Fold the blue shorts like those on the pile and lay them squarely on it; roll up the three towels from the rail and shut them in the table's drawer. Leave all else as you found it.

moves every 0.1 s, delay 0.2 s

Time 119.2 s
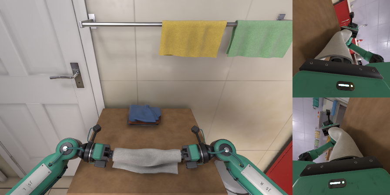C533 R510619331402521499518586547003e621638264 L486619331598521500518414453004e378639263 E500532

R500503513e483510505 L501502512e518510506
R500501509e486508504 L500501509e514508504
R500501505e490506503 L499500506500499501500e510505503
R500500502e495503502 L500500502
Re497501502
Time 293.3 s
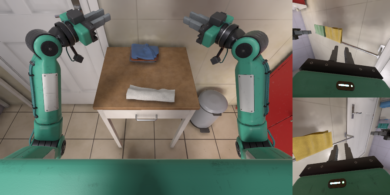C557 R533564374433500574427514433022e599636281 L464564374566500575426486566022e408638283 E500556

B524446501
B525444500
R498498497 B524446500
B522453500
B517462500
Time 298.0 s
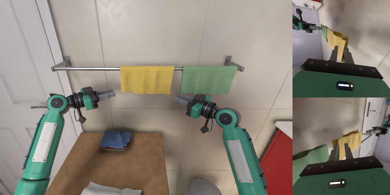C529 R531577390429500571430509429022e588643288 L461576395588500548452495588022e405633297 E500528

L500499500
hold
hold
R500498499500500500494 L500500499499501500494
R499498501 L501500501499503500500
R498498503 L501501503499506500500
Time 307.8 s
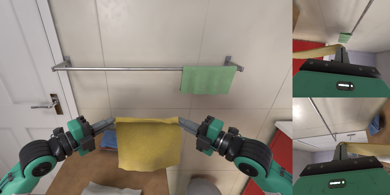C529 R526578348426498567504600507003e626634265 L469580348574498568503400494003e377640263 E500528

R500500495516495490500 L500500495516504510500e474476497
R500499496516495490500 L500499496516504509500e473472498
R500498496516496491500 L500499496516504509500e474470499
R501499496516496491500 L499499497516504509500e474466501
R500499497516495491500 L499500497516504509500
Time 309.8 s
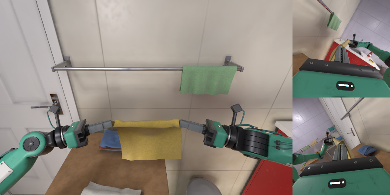C529 R526578345405492530527527592003e652566272 L469580345595492531527473408003e363625265 E500528

R500499499517492495500 L500499498517508505500
R500498499516492495500 L500498498516508505500
R500499498513493496500 L500498498514507504500
R500499498510494498500 L499499499510505503500
R499499498507496499500 L499499499507504502500
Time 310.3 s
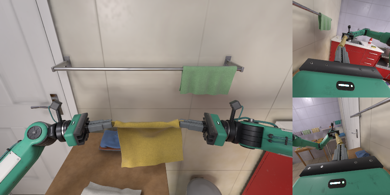C529 R526579345401495515515498599003e650563276 L469580344599494514514502401003e370630271 E500528

R499499499504498499500
R500499499
hold
hold
hold
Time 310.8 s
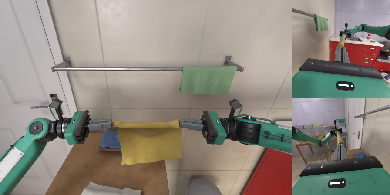C529 R526579345401495510511491599003e649563277 L469580344599495510511508401003e372630272 E500528

hold
hold
L499500499
R499499499
hold
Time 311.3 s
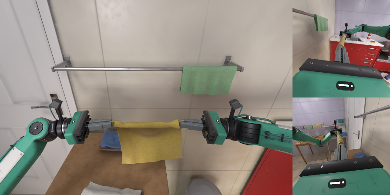C529 R526579345401495511511491599003e649563277 L469580345599495511511508401003e372630272 E500528

hold
hold
hold
hold
hold
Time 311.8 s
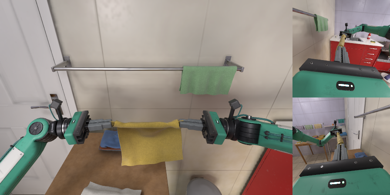C529 R526579345401495511511491599003e649563277 L469580345599495511511508401003e372630272 E500528

hold
hold
hold
hold
hold
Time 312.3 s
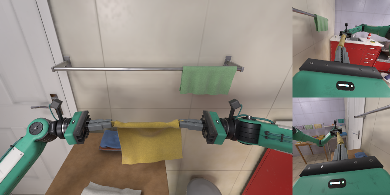C529 R526579345401495511511491599003e649563277 L469580345599495511511508401003e372630272 E500528

hold
R500499499501500500500 L500499499502498500500
R500499499502500500500 L500499499503496500500
R500499498505500499500 L499499498505492500500
R500499498507500498500 L499499498507489501500
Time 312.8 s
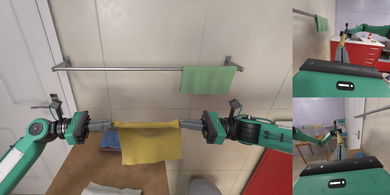C529 R526579345401495511511490599003e649563277 L469580345599495513514510401003e371630271 E500528

R500499497509500498500e499497502 L500499497508486501500e488498485
R500499498510500498500 L500499498509484502500
R499499498511499497500 L500500498510484502500
R499499498511499497500 L500500498511485503500
R499499498511500498500 L500500498511485504500
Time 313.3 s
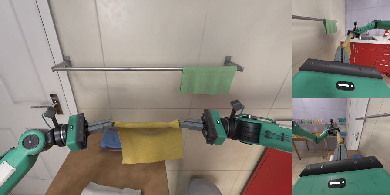C529 R526578344400497509510474596003e649562277 L469580344593494536536525410003e366629264 E500528

R500500498511500498500 L500499497511486504500
R500500498511499498500 L500499497511487504500
R500499498512499498500 L500498497511488505500
R500499498512499498500 L500499498511488506500
R500499498512500498500 L500499499511489506500
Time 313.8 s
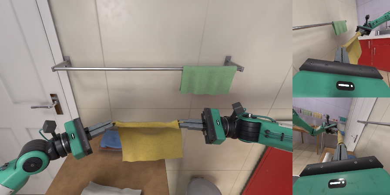C529 R526579344400499508508457590003e649563277 L469580344583492555552543426003e362626260 E500528

R500499499513500499500 L499499499510490506500
R500499499513499499500 L499498499510491506500
R500499498513499498500 L499499499511492507500
R500499498512499498500 L500500498511493508500
R500499499513499499500 L500500498510495508500
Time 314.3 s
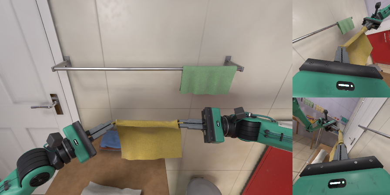C529 R525578344400499506505438578003e649564277 L469580344574490567558561446003e370636258 E500528

R500499499513499499500 L499499499510496508500
R501499499513500499500 L499499499511497508500
R501499499514500499500 L499499499511497508500
R500500498514499499500 L499499498512498508500
R500499499515499499500 L499499498512499508500
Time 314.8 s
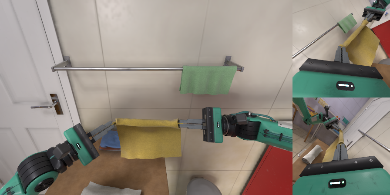C529 R525578344400500505503420560003e649567277 L470580344570487570550579465003e370637257 E500528

R500499499515499499500e499501502 L498500499513499508500
R501499499515499500500 L498500499513499508500
R501499498515498500500 L499500499513499508500
R500499498516498499500 L499499499514500508500
R500499499516499499500 L499499499514500508500
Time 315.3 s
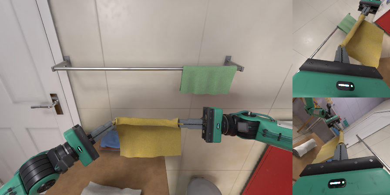C529 R525578344400500502501407536003e648568278 L470580343572482567537592485003e365632256 E500528

R500499499516499500500 L498499499513500508500
R501499499516499500500 L499500499513500508500
R501499499516499500500 L499500499514500508500
R500500499515500500500 L499499499513500508500
R500499499515500500500 L499499499513500508500
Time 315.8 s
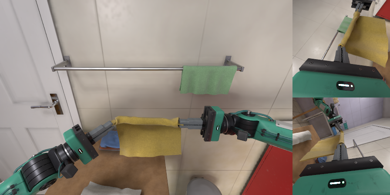C529 R526578344400500500500400508003e648571279 L470580343575477562523597508003e359624257 E500528

R500499498515500500500 L499499499512500508500
R500499499515500500500 L499500499512500508500
R500499499515500500500 L499499499512500509500
R501499499515500500500e499502501 L499499499512500508500
R501499498515500500500 L499499498512501508500
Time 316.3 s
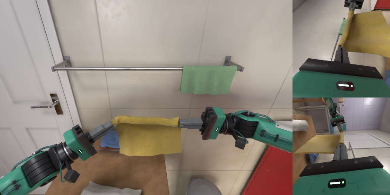C529 R525578344400500500500402481003e648574279 L470580344579476556508595529003e354615259 E500528

R500499498515500500500 L499500498512501509500
R500499499515500500500 L499500499511502509500
R500499499515500499500 L500499499511502508500
R500500499515500500500 L500499499512503508500
R500499498515500500500 L499499498512503508500
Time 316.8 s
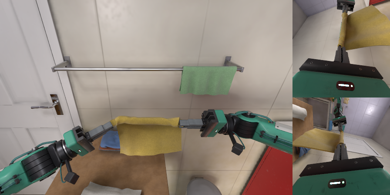C529 R525579344400500500500410456003e648576278 L469580344584478549495588548003e350605261 E500528

R501499499515500500500 L499499499512503508500
R501499499514500500500 L500499498512504508500
R500499499514500500500 L500500499512504508500
R500499498515500500500 L499500499513505508500
R500499498515500500500 L499499498513505508500
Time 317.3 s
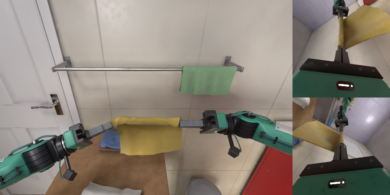C529 R526579344400500500500423436003e648578278 L469580343590480539488575565003e348598264 E500528

R500499499515500500500 L500499498513505508500e498482509
R500499499514500500500e499501502 L500499499512506508500
R501499499514500500500 L499499499512507508500
R501499499515500500500 L499499499513507508500
R500500498514500500500 L500500498513507507500
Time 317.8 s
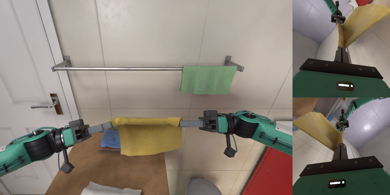C529 R526578344400500500500445416003e648580278 L469580343596487525486555582003e346587268 E500528

R500499498513500500500 L500499499512507506500
R500499499511500500500 L500499499511506505500
R500499499508500500500 L500499499508504504500
R500499499505500500500 L500499498505503502500
hold
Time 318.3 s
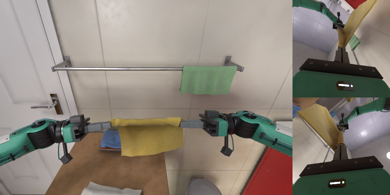C529 R526579344400500500500463407003e647582278 L469580343599493512491537592003e348585272 E500528

hold
hold
hold
L501499499
L501498499
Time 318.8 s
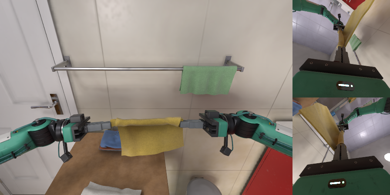C529 R526579344400500500500465406003e647582278 L469580343599494510492535594003e348585272 E500528

hold
hold
hold
B502503500
B507512500
B513525500
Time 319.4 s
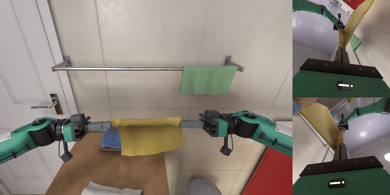C529 R526579344400500500500465406003e647582278 L469580343599494510492535593003e348585273 E500528

L495501501500500500500 B520538499
B525547499
B528552500
B529554500
B528552500
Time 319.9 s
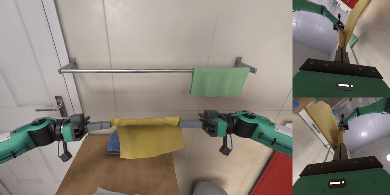C529 R525579344400500500500465406003e646582279 L469580344599495511492535593003e347585273 E500528

B524545500
B519535500
B513524500
B506511500
hold
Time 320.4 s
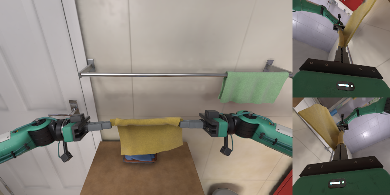C529 R526578343400500500500465406003e648582277 L470580343599494510492535593003e348584272 E500528

hold
hold
hold
hold
hold
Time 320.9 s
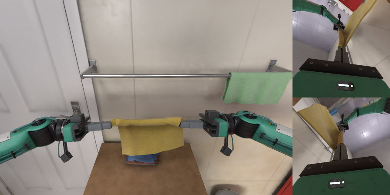C529 R526578344400500500500465406003e647582278 L469580343599495511492535593003e347585273 E500528

hold
hold
hold
L500499499
hold
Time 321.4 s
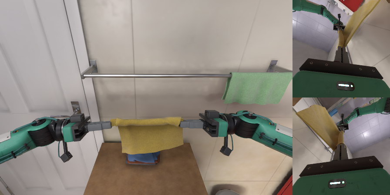C529 R526579344400500500500465406003e647582278 L469580343599495511492535593003e348585273 E500528

hold
hold
hold
R500502499 L500502499
R500507499e499509502 L500508499e501509501
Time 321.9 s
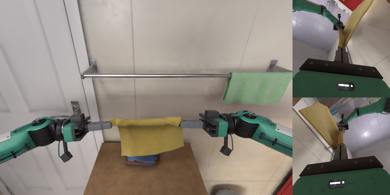C529 R526579344400500500500465406003e647582278 L469580343599495511492535593003e348585273 E500528

R500515499e499517502 L500515499e501517501
R500521499e499522501 L500521499e501522501
R500523499e499522501 L500523499e501522501
R500521498e499521501 L500521498e501521501
R500520498e499520501 L500519498e501521501
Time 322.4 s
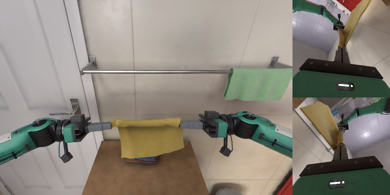C529 R526580344400500500500465406003e647584277 L469582343599495511492535593003e348586273 E500528

R500517499e499519502 L500517499e501519501
R500516499e499518502 L500516499e501518502
R500517499e499519502 L500518499e500519502
R500520499e499522501 L499520499e500522501
R500520499e499522501 L500520499e501522501
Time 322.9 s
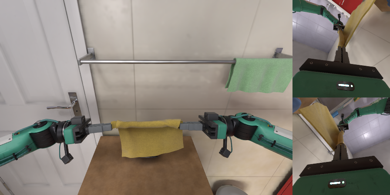C529 R525581344400500500500465406003e647584278 L469582343599495510492535593003e348587273 E500528

R500517499e499519501 L500517499e501519501
R500514499e499516501 L500514499e501517502
R500515498e499517501 L500515498e500517501
R500514499e500517501 L500514499e500517502
R501511499e500516502 L500510499e500515502
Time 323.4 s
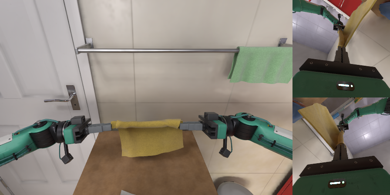C529 R525581344400500500500465406003e647583278 L469582343599495511492535593003e348586273 E500528

hold
hold
hold
hold
hold
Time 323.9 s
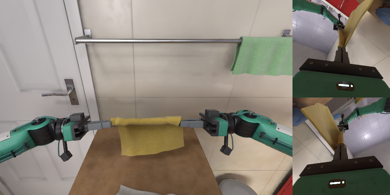C529 R526578344400500500500465406003e647582278 L469579343599495511492535593003e348584273 E500528

L500500499
hold
hold
E500512
R500499499 E500538
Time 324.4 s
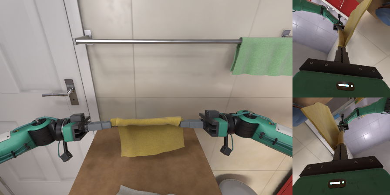C529 R526578344400500500500465406003e647582278 L469580343599495511492535593003e348584273 E500528

E500568
E500586
E500583
E500558
hold
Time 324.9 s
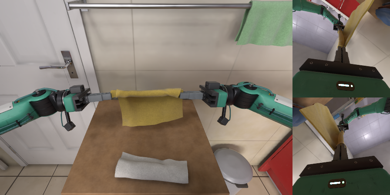C542 R526573345400500500500465406003e647577279 L469575345599495511492535593003e348579274 E500540

hold
hold
hold
hold
hold
